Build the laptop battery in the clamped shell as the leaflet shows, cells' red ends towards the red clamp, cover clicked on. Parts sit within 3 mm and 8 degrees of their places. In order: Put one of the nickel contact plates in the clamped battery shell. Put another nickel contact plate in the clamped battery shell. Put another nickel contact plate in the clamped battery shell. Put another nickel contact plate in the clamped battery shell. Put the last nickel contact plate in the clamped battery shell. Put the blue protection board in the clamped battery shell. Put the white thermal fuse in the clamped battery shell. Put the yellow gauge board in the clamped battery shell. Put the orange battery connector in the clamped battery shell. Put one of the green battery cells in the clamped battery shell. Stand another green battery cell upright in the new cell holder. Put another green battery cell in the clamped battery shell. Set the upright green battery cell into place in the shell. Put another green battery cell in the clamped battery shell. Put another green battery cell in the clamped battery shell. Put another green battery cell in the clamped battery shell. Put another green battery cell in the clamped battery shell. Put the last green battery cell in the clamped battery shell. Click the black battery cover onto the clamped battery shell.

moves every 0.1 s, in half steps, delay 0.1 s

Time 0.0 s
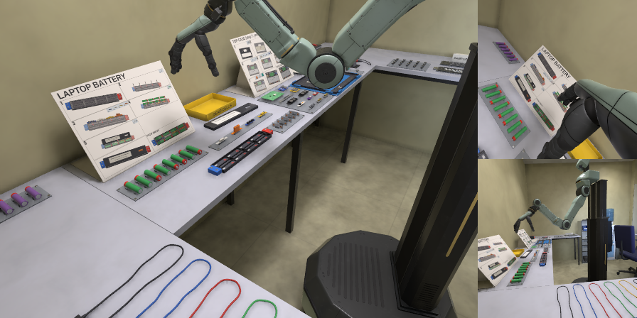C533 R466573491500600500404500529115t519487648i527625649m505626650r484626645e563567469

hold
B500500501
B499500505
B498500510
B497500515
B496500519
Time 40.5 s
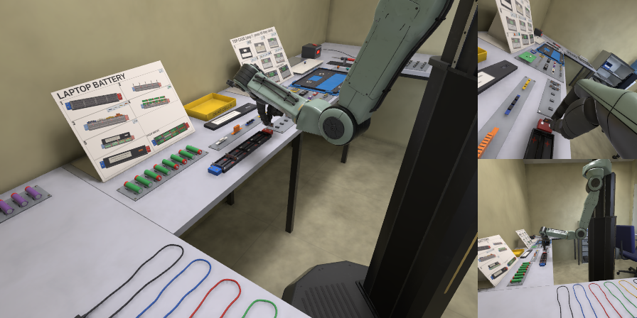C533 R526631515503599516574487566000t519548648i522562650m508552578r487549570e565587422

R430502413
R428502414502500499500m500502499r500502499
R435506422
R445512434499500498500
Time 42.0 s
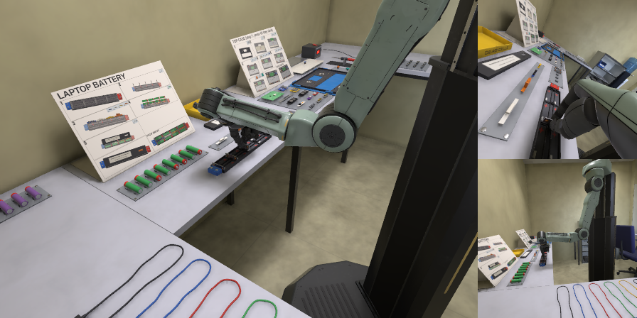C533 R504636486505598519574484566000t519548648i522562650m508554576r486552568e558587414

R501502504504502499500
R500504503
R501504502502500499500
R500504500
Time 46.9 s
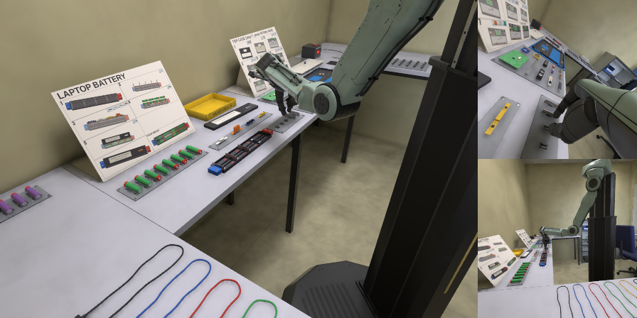C533 R551633548507600507574490566003t520540648i521573650m508552590r487548579e565580443

R513508515
R504506507
R500506500502500499500
hold
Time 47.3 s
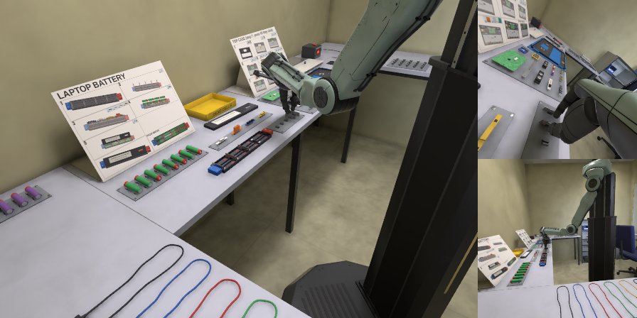C533 R555634553507600506574491566003t520540648i521573650m508552590r487548579e565579447

hold
hold
hold
hold
R501510502500498500500
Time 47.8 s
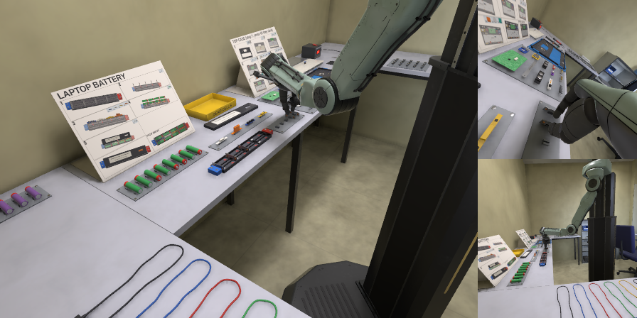C533 R555635553507599507574490566003t520540648i521573650m508552590r487548579e565579446

R504518502
R503518500
R500516500
R500512500
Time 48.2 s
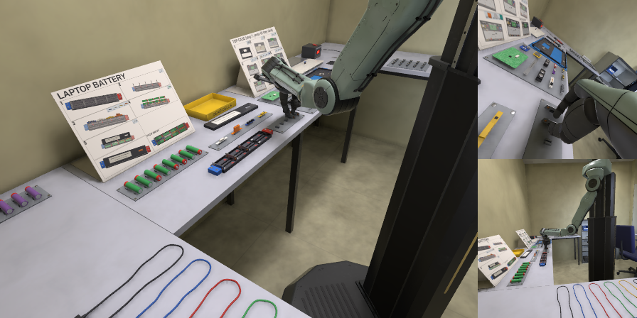C533 R556638553507599507574490567003t520540648i521573650m508552590r487548579e566579447

R500506500
R500502500
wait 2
Ri500499500
Rt500504500i500496500
hold
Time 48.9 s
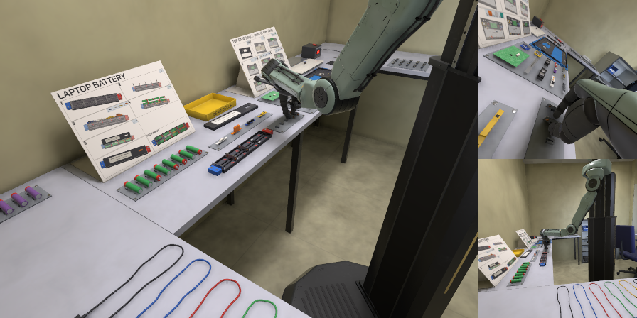C533 R555639553507599507574490567003t520540648i521573650m508552590r487548579e565579447

Rt500504500i501496500
Rt500504500i501496500
Ri501496500
Rt500504500i500496500
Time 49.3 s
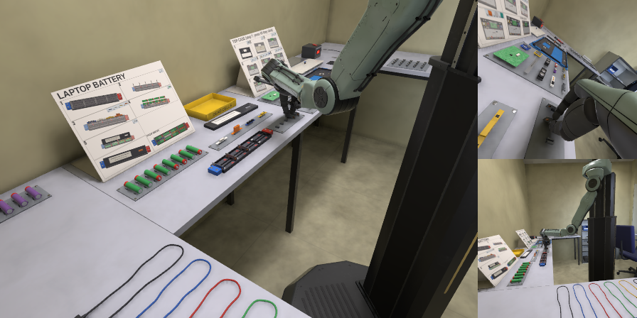C533 R556639553507599507574490567000t520545648i522568650m508552590r487548579e565579447

Rt500504500i500496500
Rt499500500i500499500
Rt500506498i501493497m500500498r500500499
Rt501513495i502487494m500500496r500500496
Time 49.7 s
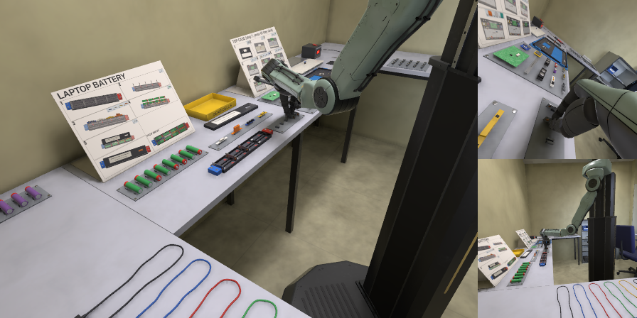C533 R555639553507599507574490567000t520547649i522565651m508552590r487548579e565579447

Rt502517493i503484493
R502498499m500500496r500500496
R502484499i503484494m500500496r500500497
R497470497r500500497
